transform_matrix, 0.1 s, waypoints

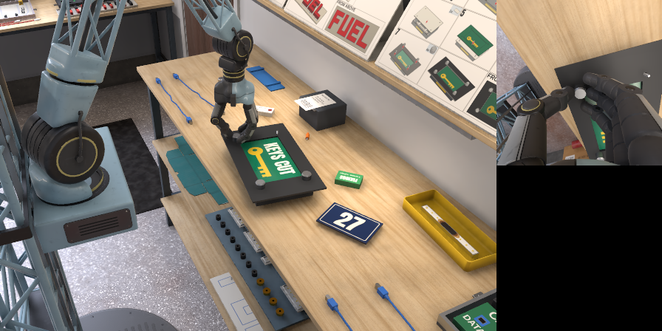R 528 209 80, 0 1 -100, 92 -40 0, 20, tips 0 -20 175, 30 15 176, 0 23 179, -30 14 176. Camera 98 -1019 869, 29 77 -57, 93 -37 -2
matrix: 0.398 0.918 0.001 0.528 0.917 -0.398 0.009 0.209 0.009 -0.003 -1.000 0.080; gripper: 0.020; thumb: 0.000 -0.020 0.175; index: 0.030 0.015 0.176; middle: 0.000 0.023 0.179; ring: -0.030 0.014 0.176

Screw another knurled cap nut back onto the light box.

matrix: 0.928 0.372 0.002 0.530 0.372 -0.928 0.006 0.210 0.004 -0.005 -1.000 0.078; gripper: 0.005; thumb: 0.000 -0.011 0.172; middle: 0.000 0.012 0.176
